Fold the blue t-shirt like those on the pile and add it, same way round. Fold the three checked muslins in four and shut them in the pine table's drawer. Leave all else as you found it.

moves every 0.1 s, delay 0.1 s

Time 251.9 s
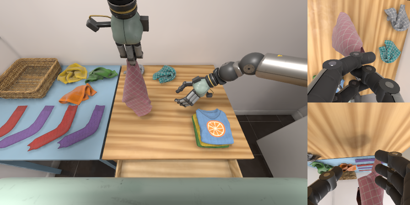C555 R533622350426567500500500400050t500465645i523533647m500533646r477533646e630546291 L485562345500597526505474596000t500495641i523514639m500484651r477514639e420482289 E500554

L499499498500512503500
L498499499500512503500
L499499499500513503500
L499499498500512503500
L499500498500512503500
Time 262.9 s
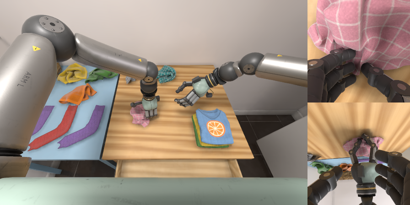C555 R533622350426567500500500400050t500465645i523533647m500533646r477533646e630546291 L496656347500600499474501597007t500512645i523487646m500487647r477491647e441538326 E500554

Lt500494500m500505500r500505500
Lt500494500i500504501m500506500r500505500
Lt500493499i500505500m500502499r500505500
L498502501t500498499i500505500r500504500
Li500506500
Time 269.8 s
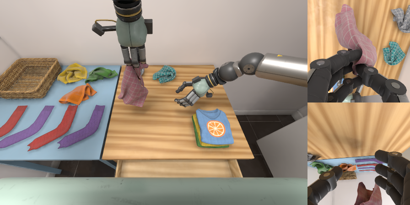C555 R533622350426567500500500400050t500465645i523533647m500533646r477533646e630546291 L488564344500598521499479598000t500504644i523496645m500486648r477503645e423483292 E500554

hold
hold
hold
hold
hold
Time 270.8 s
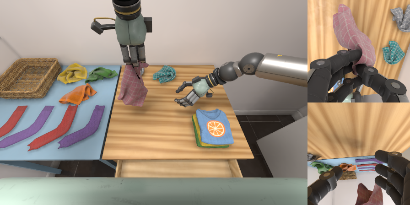C555 R533622350426567500500500400050t500465645i523533647m500533646r477533646e630546291 L488563344500598521499479598000t500504644i523496645m500486648r477503645e423482290 E500554

hold
hold
hold
hold
hold
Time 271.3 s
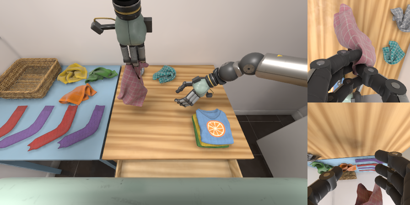C555 R533622350426567500500500400050t500465645i523533647m500533646r477533646e630546291 L488563344500598521499479598000t500504644i523496645m500486648r477503645e423482290 E500554

hold
hold
hold
hold
hold
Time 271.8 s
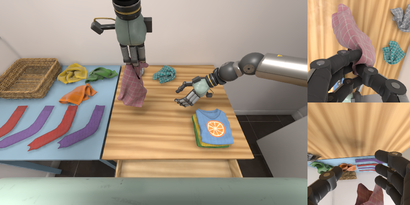C555 R533622350426567500500500400050t500465645i523533647m500533646r477533646e630546291 L488563344500598521499479598000t500504644i523496645m500486648r477503645e423482290 E500554

R491498496497500505500
R483497494494501509500
R479497493493502510500
R479496493494502510500
R480496492494502511500
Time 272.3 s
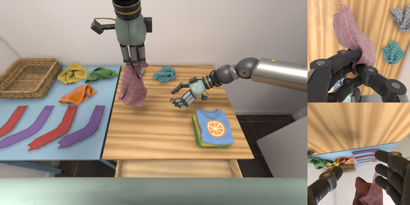C555 R526621348418558496499492400050t500465645i523533647m500533646r477533646e629549291 L488563344500598521499479598000t500504644i523496645m500486648r477503645e423482290 E500554

R480496492494502511500
R480497493494502510500
R480497493494502510500
R480497493493502511500
R480497492493502511500
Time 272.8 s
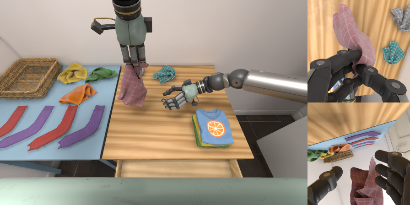C555 R516619344409540493498479402050t500465645i523533647m500533646r477533646e628557292 L488563344500598521499479598000t500504644i523496645m500486648r477503645e423482290 E500554

R480497492494502510500
R479497492494502510500
R479497492494502511500
R481497494494502510500e493516503
R488498496496501506500
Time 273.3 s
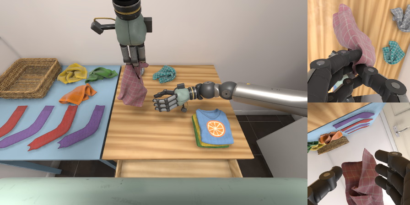C555 R505617341402520493500467406050t500465645i523533647m500533646r477533646e626568293 L488563344500598521499479598000t500504644i523496645m500486648r477503645e423482291 E500554

hold
hold
hold
R493499497
R486499496501501500500
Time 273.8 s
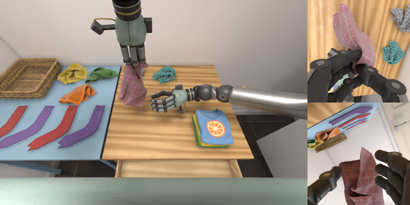C555 R502617340402516493501465406050t500465645i523533647m500533646r477533646e625570294 L488564344500598521499479598000t500504644i523496645m500486648r477503645e423482291 E500554

R483498496
R484498496
R485499495
R484499495
R484498496
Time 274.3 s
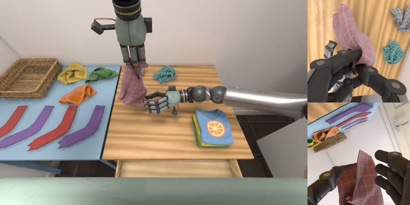C555 R494617338402516494500466406050t500465645i523533647m500533646r477533646e622572296 L488564344500598521499479598000t500504644i523496645m500486648r477503645e423482291 E500554

R484499496
R484499495501500500500
R486498496
R491498497
hold
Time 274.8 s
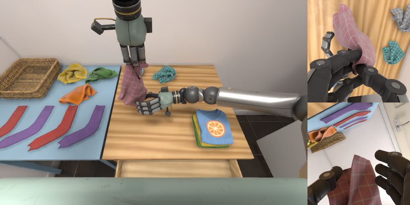C555 R486616337401516494501466406050t500465645i523533647m500533646r477533646e618574299 L488564344500598521499479598000t500504644i523496645m500486648r477503645e423482291 E500554

hold
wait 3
R500500500
hold
R500499499
hold
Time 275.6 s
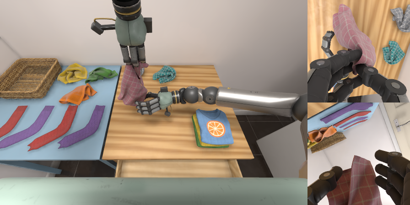C555 R486616337402516494500466406050t500465645i523533647m500533646r477533646e617574300 L488564344500598521499479598000t500504644i523496645m500486648r477503645e423482291 E500554

hold
Rt500501500i500498500m500499500r500498500
Rt500505500i500495500m500495500r500495500
hold
Rt500505500i500495500m500495500r500495500
Rt500505500i500495500m500495500r500495500
Rt500505500i500495500m500495500r500495500
Rt500505500i500495500m500495500r500495500
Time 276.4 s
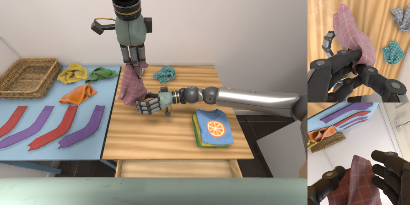C555 R486616337402516494500466406039t500471645i523527647m500528646r477527646e617574300 L488564344500598521499479598000t500504644i523496645m500486648r477503645e423482291 E500554

Rt500505500i500495500m500496500r500495500
Rt500505500i500495500m500496500r500495500
Rt500505500i500495500m500496500r500495500
Rt500505500i500495500m500496500r500495500
Rt500505500i500495500m500496500r500495500
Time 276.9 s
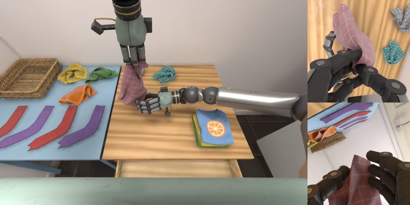C555 R486616337402516494500466406027t500477645i523520647m500522646r477520646e617574300 L488564344500598521499479598000t500504644i523496645m500486648r477503645e423482291 E500554

Rt500505500i500495500m500496500r500495500
Rt500505500i500495500m500496500r500495500
Rt500505500i500495500m500496500r500495500
Rt500505500i500495500m500496500r500495500
Rt500505500i500495500m500496500r500495500
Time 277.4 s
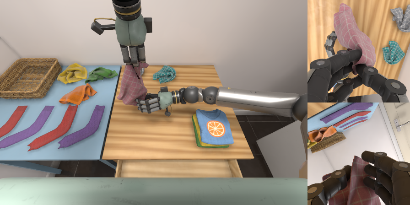C555 R486616337402516494500466406014t500484645i523513647m500515646r477513647e617574300 L488564344500598521499479598000t500504644i523496645m500486648r477503645e423482291 E500554

Rt500505500i500495500m500496500r500495500
Rt500505500i500495500m500496500r500495500
Rt500505500i500495500m500495500r500495500
Rt500505500i500494500m500495500r500495500
Rt500505500i500494500m500495500r500495500
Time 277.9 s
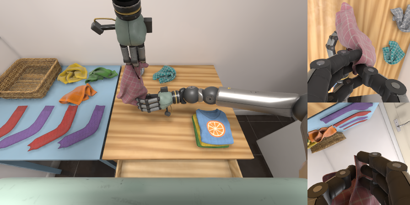C555 R486616337402516494500466406001t500491645i523506647m500510646r477506647e617574300 L488564344500598521499479598000t500504644i523496645m500486648r477503645e423482291 E500554

Rt500505500m500494500r500496500
Rt500506499m500493499
Rt500503498m500497498
Rt500507497i500498499m500494498r500497499
Rt500510495i500496498m500492497r500496498
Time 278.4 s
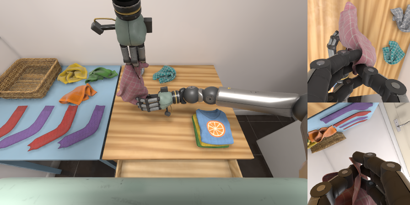C555 R486616337402516494500466406000t500492646i523500647m500509648r477501647e617574300 L488564344500598521499479598000t500504644i523496645m500486648r477503645e423482291 E500554

Rt500512495i500496498m500491497r500495498
hold
hold
hold
hold
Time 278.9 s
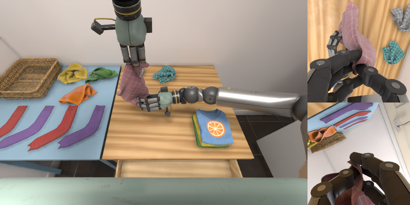C555 R486616337402516494500466406000t500494646i523496645m500510648r477496645e617574300 L488564344500598521499479598000t500504644i523496645m500486648r477503645e423482291 E500554

hold
hold
hold
hold
hold
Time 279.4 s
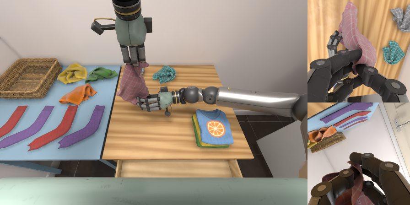C555 R486616337402516494500466406000t500494646i523496645m500510648r477496645e617574300 L488564344500598521499479598000t500504644i523496645m500486648r477503645e423482291 E500554

hold
hold
hold
hold
hold
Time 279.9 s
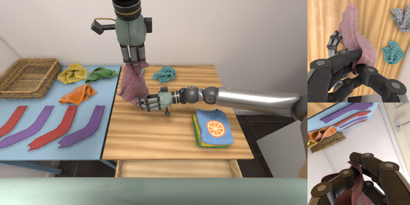C555 R486616337402516494500466406000t500494646i523496645m500510648r477496645e617574300 L488564344500598521499479598000t500504644i523496645m500486648r477503645e423482291 E500554

hold
hold
hold
hold
hold
hold
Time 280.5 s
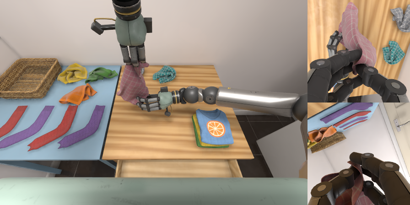C555 R486616337402516494500466406000t500494646i523496645m500510648r477496645e617574300 L488564344500598521499479598000t500504644i523496645m500486648r477503645e423482291 E500554

hold
hold
hold
hold
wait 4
R503492500502499495500 L494502499500500498500
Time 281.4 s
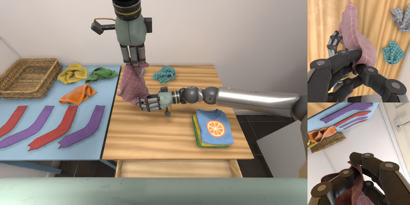C555 R486616337402516494500466406000t500494646i523496645m500510648r477496645e617574300 L488564344500598521499479598000t500504644i523496645m500486648r477503645e423482291 E500554

R507484501503498490500 L489505499499501495500
R508481501504497489500e505468505 L486506499499501493500
R507482501504497489500 L485506499499501493500
R507482502504497488500 L487506499499502494500
R508482502504497488500 L488506499499502494500
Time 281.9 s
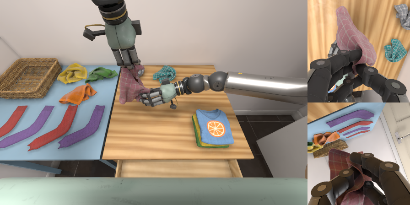C555 R490610338405531492499472404000t500494646i523496645m500510648r477495645e620562301 L483566344509598519499481598000t500504644i523496645m500486648r477503645e412486291 E500554

R508482501504497489500 L488506499498501494500
R508482501504497489500 L488506499498501494500
R508482501504497489500 L488506499499501494500
R507481501504497489500 L488506499499501493500
R507481502504497489500 L488506499499501493500
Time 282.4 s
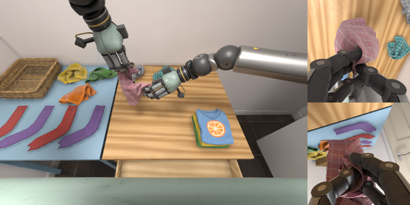C555 R495600339416554490499480402000t500494645i523496645m500510648r477495645e619548302 L476570345522596516499484599000t500504644i523496645m500486648r477503645e399493289 E500554

R507482502504497488500 L488506499499501494500
R506483501504498488500 L490506499499501494500
R505482501504499489500 L493507499498501494500
R504483501504499489500 L496507499498501494500
R504483501505500488500 L498507499498500494500
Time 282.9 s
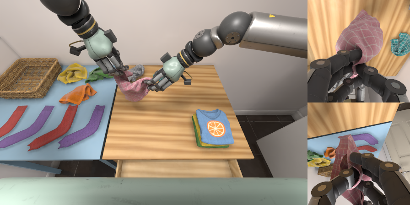C555 R499590340430571492499488401000t500495645i523496645m500510648r477495645e616533304 L471574345534593513499487599000t500504644i523496645m500486648r477503645e388502287 E500554

R503483501505500488500e484470502 L498508499498500494500
R502483501504500489500e482470502 L499508499498501493500
R502483501504500489500 L498508498498501493500
R503483501505500488500 L498508499498500494500
R503483501505500488500 L498508499498500494500
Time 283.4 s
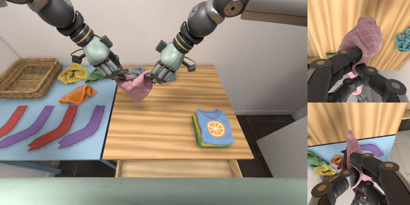C555 R501582342447585499497497400000t500495645i523496645m500510649r477495645e608518305 L470579345545589508499491600000t500504644i523496645m500486648r477503645e382509286 E500554

R503483501504500489500 L499508499499500494500
R503483501504500489500 L499508499499501494500
R503483501505500489500 L499508499498501493500
R503483501505500488500 L498508499498500493500
R503483501505500488500 L498508499498500494500
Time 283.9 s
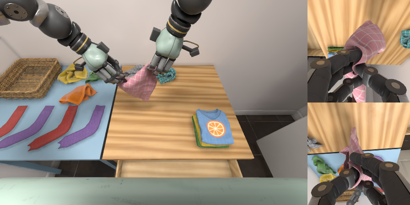C555 R503574343464593506497506400000t500495645i523496645m500510649r477495645e596504304 L470583345555583505499494600000t500504644i523496645m500486648r477503645e377517285 E500554

R503483500505500489500 L499508498498501494500
R504484501504500489500 L499508499498501494500
R504484501504500488500e471477490 L499508499498500494500
R503485501504500489500e472476486 L499507499498500494500e496508498
R502490500503500494500e482485490 L500504499
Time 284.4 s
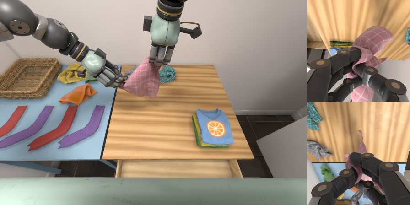C555 R505564345488598515500515401000t500495645i523496645m500510649r477496645e582491299 L469589345565576501499499600000t500504644i523496645m500486648r477503645e373524284 E500554

hold
hold
hold
hold
hold
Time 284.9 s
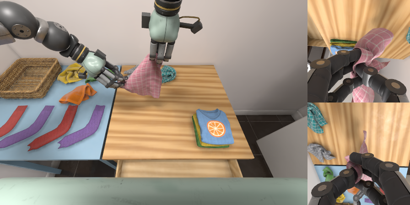C555 R506563345491598517500517401000t500495645i523496645m500510649r477496645e578487297 L469589345567575501500500600000t500504644i523496645m500486648r477503645e372524284 E500554

L501499498
R501499498 L502499498
R502499498 L503499498
hold
hold
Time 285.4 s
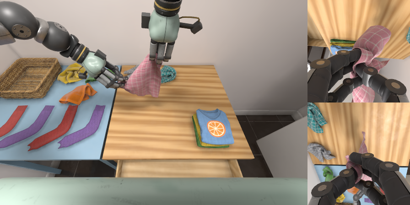C555 R506563345491598517500517401000t500495645i523496645m500510649r477496645e579487297 L469589345567575501499500600000t500504644i523496645m500486648r477503645e372524284 E500554

hold
Lt500494497i500499500m500507497r500499500
Lt500505499i500491501m500499498r500488502
Lt500521501i500481502m500488499r500473503
Lt500526501i500475502m500482500r500469502
L501499499t500527501i500480501m500483500r500478500
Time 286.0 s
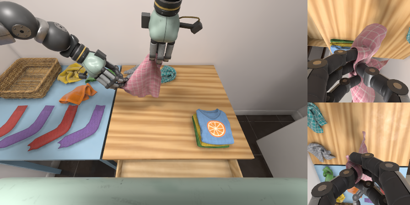C555 R506563345491598517500517401000t500495645i523496645m500510649r477496645e579487297 L469589345567575501499500600007t500508644i523488646m500484646r477493646e372524284 E500554

Lt500517500i500487500r500484499
hold
Lr500495500
hold
hold
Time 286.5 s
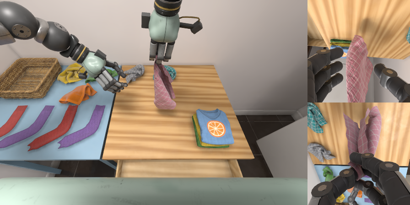C555 R506563345491598517500517401000t500495645i523496645m500511649r477496645e579487297 L469589345567575501499500600049t500534645i523468647m500467646r477468646e372524284 E500554

hold
hold
hold
hold
hold
